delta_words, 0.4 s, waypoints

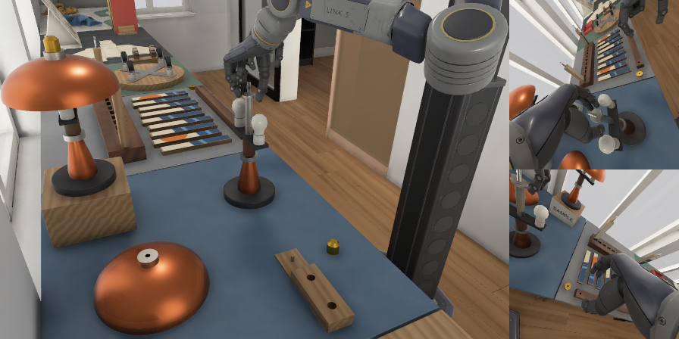R 29 316 1118, 0 100 0, -97 0 -25, 55, tips 15 12 124, 24 81 125, 6 82 125, -10 40 66, -22 40 59. L -8 302 841, 0 100 0, 74 0 -67, 36, tips 15 -21 124, 24 -72 125, 6 -73 126, -10 -40 65, -22 -40 58. Base. Camera 1348, 0 51 86, 100 0 0

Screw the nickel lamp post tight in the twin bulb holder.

R right 0 close 1t500500500i500500500m500500500r500500500l501500500 L left 1 ccw 44 close 3t500498500i499503500m500503500r500500500l501501501 B500500500
